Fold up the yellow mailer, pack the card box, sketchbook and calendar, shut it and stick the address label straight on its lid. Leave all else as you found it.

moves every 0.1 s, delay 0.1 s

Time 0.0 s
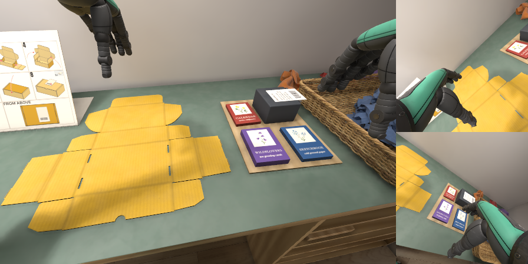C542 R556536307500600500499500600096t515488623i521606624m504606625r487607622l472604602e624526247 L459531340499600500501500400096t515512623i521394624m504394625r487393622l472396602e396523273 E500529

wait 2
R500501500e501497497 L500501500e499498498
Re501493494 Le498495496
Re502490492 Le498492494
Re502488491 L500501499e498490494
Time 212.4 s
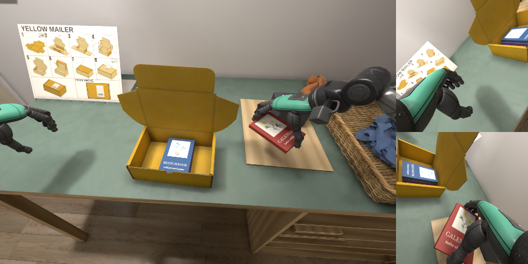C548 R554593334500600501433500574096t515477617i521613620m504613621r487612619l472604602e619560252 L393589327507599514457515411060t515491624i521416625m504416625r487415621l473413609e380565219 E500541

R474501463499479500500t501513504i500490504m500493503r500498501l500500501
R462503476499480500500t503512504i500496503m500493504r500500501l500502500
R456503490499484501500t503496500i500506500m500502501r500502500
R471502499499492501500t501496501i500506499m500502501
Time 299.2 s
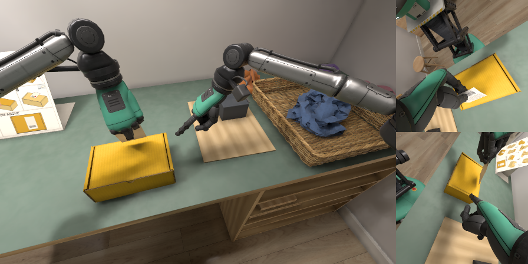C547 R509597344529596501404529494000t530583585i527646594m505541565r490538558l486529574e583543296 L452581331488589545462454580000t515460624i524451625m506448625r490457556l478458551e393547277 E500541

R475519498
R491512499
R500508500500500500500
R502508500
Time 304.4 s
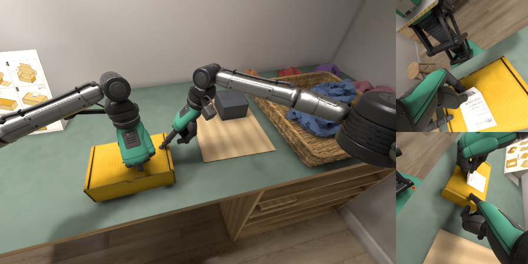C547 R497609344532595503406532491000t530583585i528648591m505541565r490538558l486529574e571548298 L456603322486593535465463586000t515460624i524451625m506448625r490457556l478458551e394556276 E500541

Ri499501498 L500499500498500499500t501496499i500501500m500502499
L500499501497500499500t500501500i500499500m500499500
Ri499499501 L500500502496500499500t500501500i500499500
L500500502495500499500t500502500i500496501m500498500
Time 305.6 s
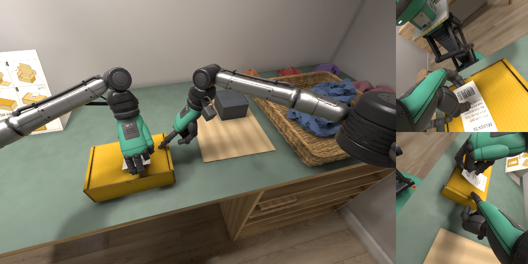C547 R498609344533594503406533491000t530583585i528651587m505541565r490538558l486529574e571548298 L456603323492598516463482591041t515480624i524421623m506427625r490460561l479460555e399557279 E500541

L500500500493500498500i501504503r500500502l500500502
Ri499495506 L500500500493500499500m500499500r500500502l500500501e504496505
Ri499495506 L500501500493500499500r500500502
Ri499495506 L500500501494500498500r500500502e504495505
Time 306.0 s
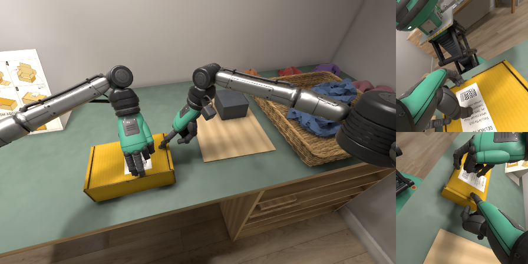C547 R497609344533595503406533491000t530583585i528649590m505541565r490538558l486529574e571548298 L456603322494600505463494593063t515492624i524414625m506415625r490460564l478461559e401556281 E500541

L500501500493500498500
Ri499496505 L500500500493500498500e505496505
Ri500497504 L500501500493500498500
Ri500498503 L500500501494499499500e504496504
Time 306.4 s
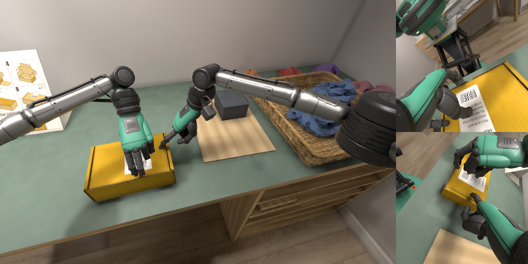C547 R497609344533595503406533491000t530583585i527648590m505541565r490538558l486529574e571548298 L456604322497600494463504593062t515492624i524415625m506415625r490460566l479461559e403555284 E500541

L500504500496500499500
Ri500498503 L500505500e501496502
L500507499499500500500e501496502
Ri501497504 L500508500e501497502
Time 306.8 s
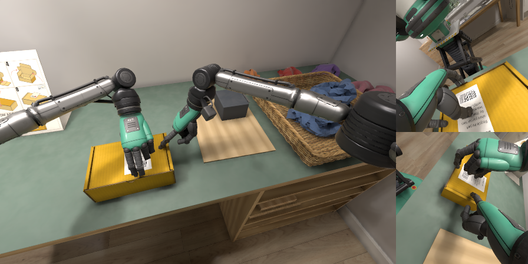C547 R497609344533594503406533491000t530583585i527649589m505541565r490538558l486529574e571548298 L456605322499599488463511592062t515492624i524415625m506415625r490460566l479461559e404554285 E500541

L500508500498500500500
Ri501497505
hold
Ri501495507
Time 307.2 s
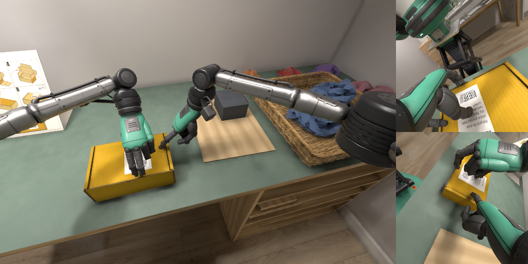C546 R497609344533594503406533492000t530583585i527649589m505541565r490538558l486529574e571548299 L456605323499599489463510592062t515492624i524415625m506415625r490460566l479461559e404552286 E500541

L499507499
L499502500498500499500
Ri501495507 L499496501
L498494505501500500500t500500501
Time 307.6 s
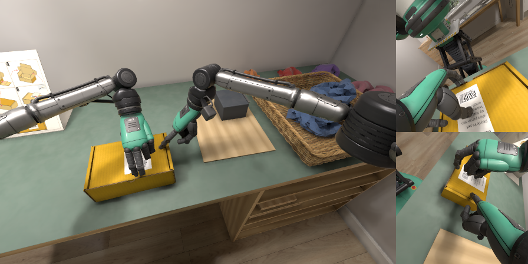C546 R497609344533595503406533492000t530583585i527648590m505541565r490538558l486529574e571548299 L456605323498599489463510592062t515492624i524415625m506415625r490460566l479461559e404552286 E500541

L498495510505500501500
Ri499496506 L497498512507500502500
Ri498497504 L497501512507500502500
Ri498498503 L498507508505500502500t500500499
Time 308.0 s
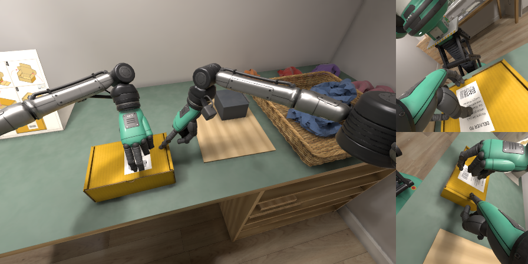C547 R497609344532595503406532492000t530583585i528648592m505541565r490538558l486529574e571548298 L455603326497600494463504593062t515492625i524415625m506415625r490460566l479461559e404551286 E500541

Ri498499501 L499511504503500501500
Ri499501499 L500508502
Ri499501498
Ri500502497
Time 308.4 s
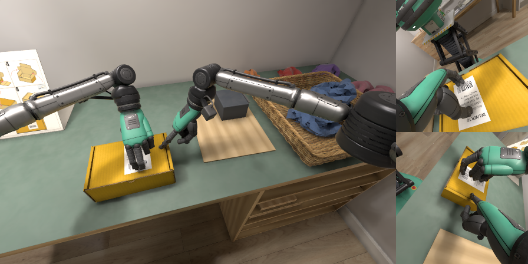C546 R497609344532595503406532491000t530583585i526648591m505541565r490538558l486529574e571548299 L455606329496600500463499593062t515491624i524415625m507414625r490460566l479461559e404551286 E500541

Ri502501498
L499502501
Ri503500500 L499497501t499501501
Ri503500501 L499491503m499501500
Ri502499502 L498491509
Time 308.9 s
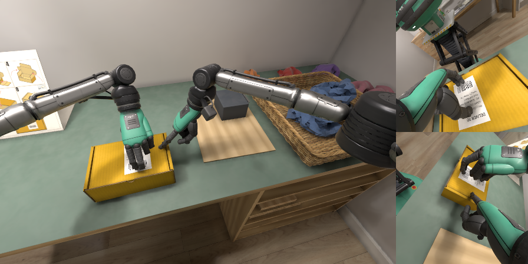C547 R497609344533594503406533492000t530583585i528650589m505541565r490538558l486529574e571548299 L454605329496600500463499593062t515492624i524415625m507414625r490460566l479461559e404551286 E500541

Ri500496506 L497498513
Ri499495507 L497506510
Ri498496507 L498511505
Ri497495506 L499509502
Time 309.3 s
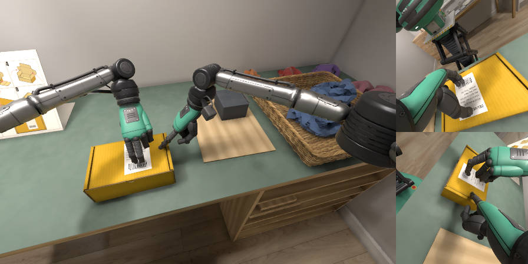C547 R497609344533594503406533492000t530583585i528649589m505541565r490538558l486529574e571548298 L453604333496600499463499593063t515492625i524415625m506415625r490460566l479461559e407550288 E500541

Ri497495506 Lt500500499e500498501
Ri498497504
Ri499500500 L499504501t500498500i500502500m500501500
Ri501502497 L499504501t501493500i500504500m500503500r500500498l500500498
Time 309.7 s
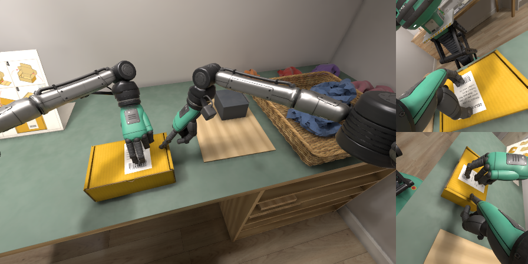C546 R497609344532595503406532491000t530583585i526647593m505541565r490538558l486529574e571548299 L453605333496600500463498593063t515493624i524415625m506415625r490460566l479461559e407550289 E500541

Ri502502497 L499505501t500495500i500503500m501502500r500500497
Ri503502497 L499507500t500496500i500501500l501500497
Ri504502497 Lt500497500i500499500m500500501r500499498
Ri504500499 Lt500498501i500498500
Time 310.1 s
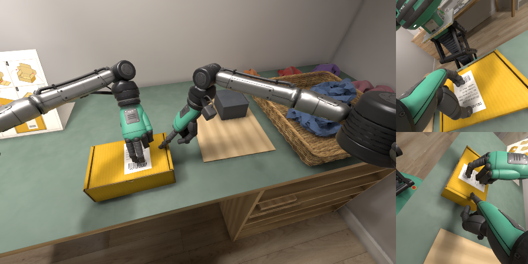C547 R497609344533595503406533491000t530583585i527649589m505541565r490538558l486529574e571548299 L453605334496600500463498593059t515491624i524418625m506416625r490460563l479461557e407550288 E500541

Ri503498503 Lt500498500m500499501
Ri501496506 Lt500499500r499500501l500500501
Ri499496506 L499506500
Ri497496506 L500499499l500500502
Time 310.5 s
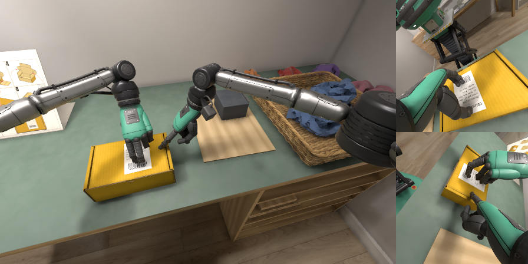C547 R497609344533594503406533492000t530583585i529649589m505541565r490538558l486529574e571548299 L453605334496600500463498593060t515491624i524416625m506416625r490459563l479461557e407550288 E500541

Ri496496506 L500493497r500500501
Ri495496506 L502492491500500500500i500499500
Ri495496506 L504497486t500501500m500499500r500500502l500500502
Ri495496506 L503506489
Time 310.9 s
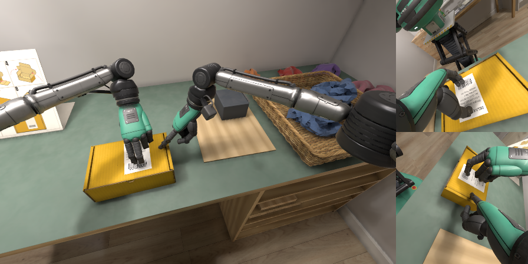C547 R497609343532595503406533491000t530583585i527649590m505541565r490538558l486529574e571548298 L454603330496600500463498593060t515491624i524416626m506415625r490459564l479461558e405549287 E500541

L501507496500500500500
Ri498496505
Ri499496505
R500500500500500500500i500495506
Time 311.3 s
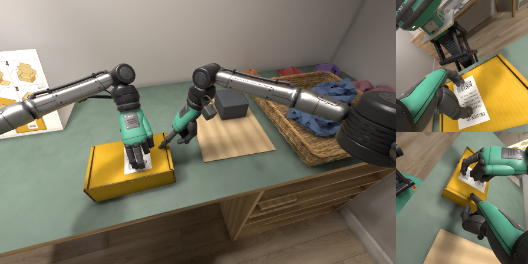C547 R497609343532595503406532491000t530583585i526648591m505541565r490538558l486529574e571548298 L454605329495600500463498593062t515491624i524415625m506415625r490459566l478461560e404550286 E500541

Ri501495506
Ri502495506
Ri503495506
hold
Ri502495506
R503502501500500498500i501495506 L501503500
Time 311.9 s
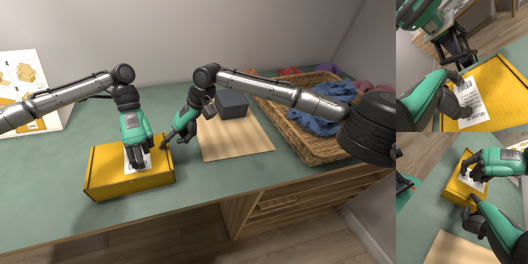C547 R497608343531595502406531491000t530583585i528646594m505541565r490538558l486529574e572548298 L454605329496600500463498593062t515491624i524415625m506415625r490459566l478461560e404550286 E500541

R504504501501500496500i500495506 L501506499
R504504501i498495506 L501507499
Ri497495506
Ri496495506
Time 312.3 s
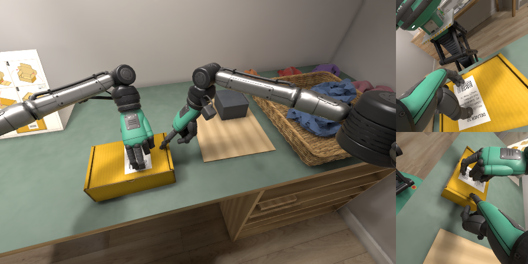C546 R497608344533594503406533491000t530583585i528647592m505541565r490538558l486529574e571548299 L455606329496600501463498593063t515493624i524415625m507416624r490459566l478461560e404551286 E500541

R502504502i497495506 Lt500498501m499497501
hold
Ri498495506 L500501500t500497501
L500494499t499497500m499497502
Ri499495506 L502491495497500499500
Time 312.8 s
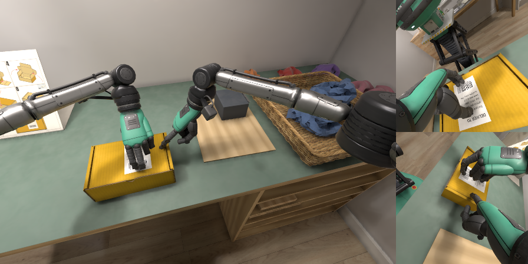C547 R497609344532595503406533491000t530583585i527648591m505541565r490538558l486529574e571548299 L455605328496600501463498593062t515492625i524415625m506415625r490459566l478461560e404551286 E500541

L503493488494500499500t500500499m501500500
L504497483493500499500t500501500m501501499
L505498483493500498500
Ri498496506 L503504487495500498500t500501500
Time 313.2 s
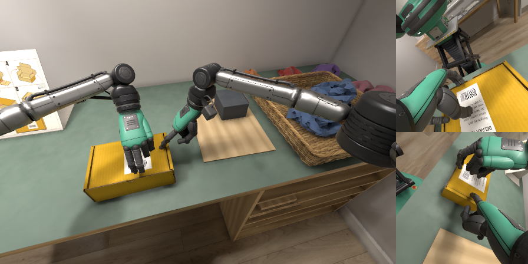C547 R497609343532595503406533491000t530583585i528648591m505541565r490538558l486529574e571548299 L456603323497600494463504593061t515491624i524415625m506414626r490459566l478461560e403551285 E500541

L502511492497500499500
Ri497495506 L501511497498500500500
Ri497495506
Ri497495506
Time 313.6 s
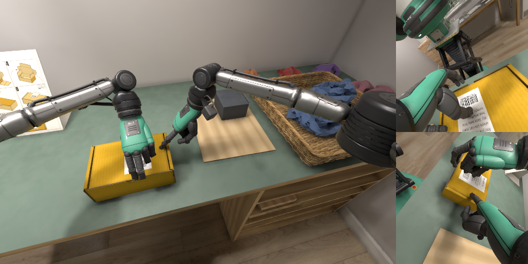C546 R497609344532595503406533491000t530583585i527648591m505541565r490538558l486529574e571548299 L457605320498599490463509593063t515492624i524415625m506414625r490459566l478461560e402553284 E500541

Ri498495506 L499505500
Rt499495508i498487515m500499507r500498506l501502504 Lt499500500i500499500m500499500
R502493501t492455536i494433535m499513544r499508543l488521532 L499492501501498500500t500506500i500493500m500494500
R503480501t489419538i493425534m499554559r497555562l485562533 L499473502503495502500t500514500i500488500m500488500e491486497
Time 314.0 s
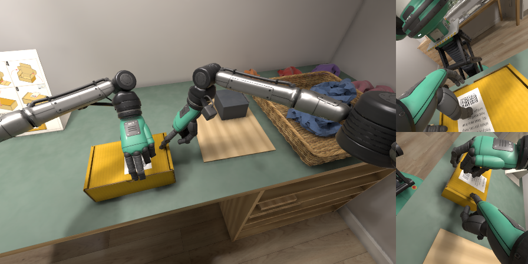C547 R497608343532595503406532491000t530580589i526646594m505540569r490536562l484530578e571548299 L457605319498600490463508593064t515493624i524415626m506414625r490459566l478461560e402553284 E500541

R510474501501502498500t488429529i494433526m498560548r498564552l487567520 L500464504505490503500t500516500i500487500m500484500
R519476499500502500500t491445507i497472507m499552518r499558520l498548499 L501470504505486503500t500514499i500486499m500485500
R524476497500502503500t495465495i500521498m500528499r498532498l502524490 L501477503504484503500
R529482497500503505500t497473491i501537491m500517494r500520494l503518490 L500480503504483503500i500495499
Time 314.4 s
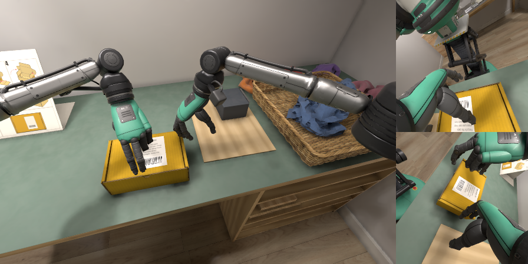C547 R502597343531595503405531493074t517499626i519577629m504600626r488599622l469596606e576544298 L457592321495600497448500586096t515510624i524397625m507396626r490459566l478461560e398547282 E500541

R532486497500503506500t499477490i502541485m500519490r500517492l502518487 L499482503504483503500
R533488496499503507500t499481488i501527485m500520486r500520486l500516486e534498484 L499483503504483503500
R533489496499504507500t498486489i501519487m500514490l498514486e533497482 L498484503504483502500
R533490496500505506500t499491491i500510491m500510492l498508491 L498484503504483502500
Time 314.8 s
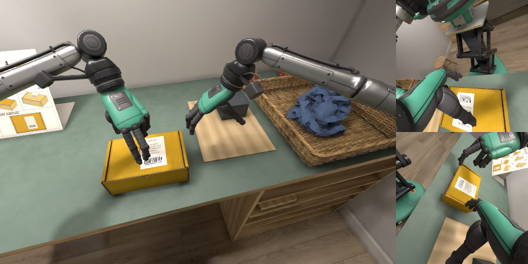C547 R514592342523597502403523496096t515472615i521620616m504621616r488620613l471616593e590543292 L456585322491600501431493572096t515512623i524394624m507394625r490459566l478461560e394544279 E500541

R532490496500506505500t500496495r500505496l499504496 L496485503504483502500
R532490496500507504500i500502498r500502498l500502498 L494486502503483502500
R532490495500509503500l500501499 L492486502503483502500e488490487
R532490495500510503500 L490487502503483502500
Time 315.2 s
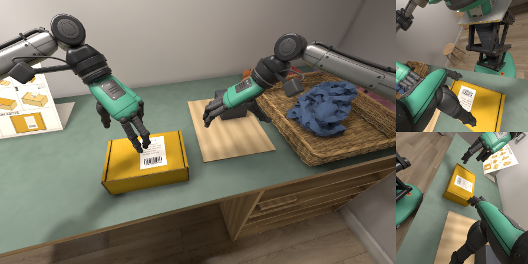C547 R527588340515599501401515505096t515464607i521629607m504630608r487630605l469625584e603543283 L454578323487599503415487551096t515512623i524394624m507394625r490459566l478461560e389541274 E500541

R532489495500511503500 L486489502502483501500
R532490494500512502500 L481491501501482499500
R532490494501512502500 L476492500501482498500
R531490495501512502500 L472494499501483498500
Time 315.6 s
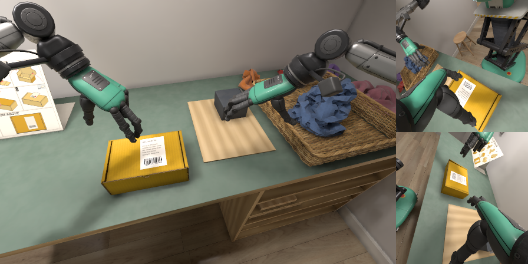C547 R543583338510600499403510524096t515464606i521630607m504631608r487630604l470624584e614541272 L447573324485599502404485523096t515512623i524394624m507394625r490459566l478461560e384538268 E500541

R531490495500512502500 L471495499501483498500
R531490494500511502500 L470494500501482498500
R532490495501511502500 L470494499500483498500
R532489495501512502500 L470495499500483497500
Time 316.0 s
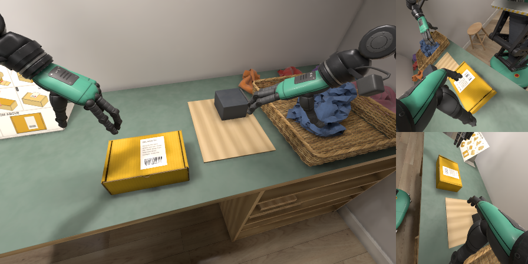C547 R557579335506600499409506540096t515464606i521630607m504631608r487630604l470624584e621539260 L434571324488599500401488497096t515512623i524394624m507394625r490459566l478461560e377537256 E500541

R531490494500512502500 L470495499501483497500
R531490494500511502500 L470495499501483498500
R531490495501512502500 L470495499500482498500
R531490495501512502500 L470495499500482498500
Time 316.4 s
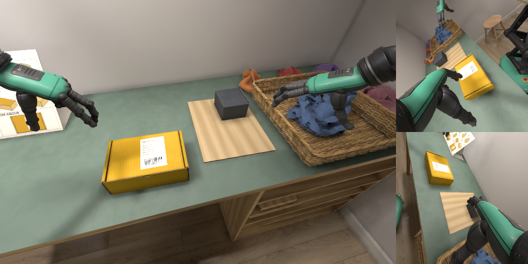C547 R570574333503600500417502556096t515464606i521630607m504631608r487630604l470624584e626536249 L422569323493600499405493471096t515512623i524394624m507394625r490459566l478461560e374534244 E500541

R522493496500508501500 L479496499500488499500
R510497498 L491498500
R502500500500501500500 L498500501500499500500
R500500501
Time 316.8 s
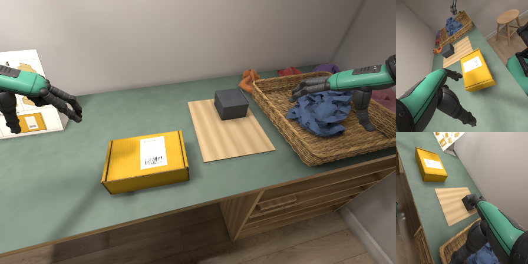C546 R578572332501600500423501564096t515464606i521630607m504631608r487630604l470624584e628534241 L414567323495600498410494458096t515512623i524394624m507394625r490459566l478461560e372533238 E500541

hold
hold
hold
hold
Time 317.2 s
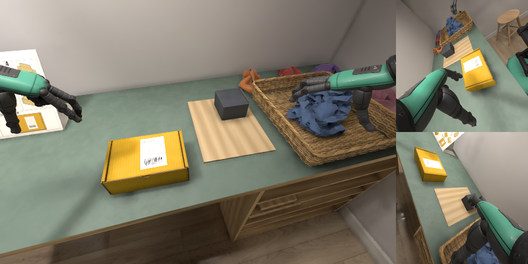C547 R578572332501600500423500564096t515464606i521630607m504631608r487630604l470624584e628534241 L414568323495600498410495457096t515512623i524394624m507394625r490459566l478461560e372533237 E500541

hold
hold
hold
hold
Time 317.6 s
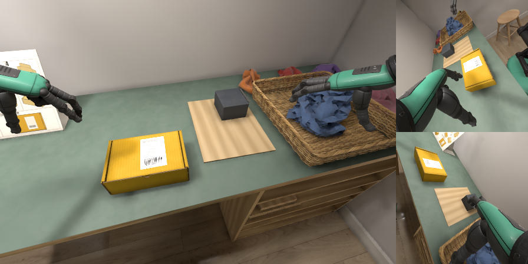C547 R578572332501600500423500564096t515464606i521630607m504631608r487630604l470624584e628534241 L414568323495600498410494457096t515512623i524394624m507394625r490459566l478461560e372533237 E500541

hold
hold
hold
hold
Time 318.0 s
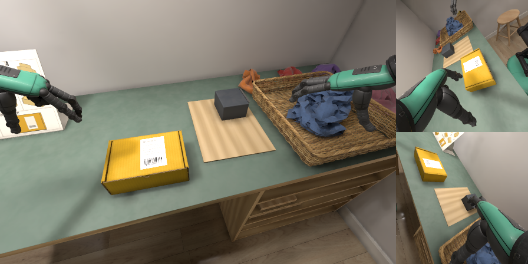C547 R578572332501600500423500564096t515464606i521630607m504631608r487630604l470624584e628534241 L414568323495600498410494457096t515512623i524394624m507394625r490459566l478461560e372533237 E500541

done
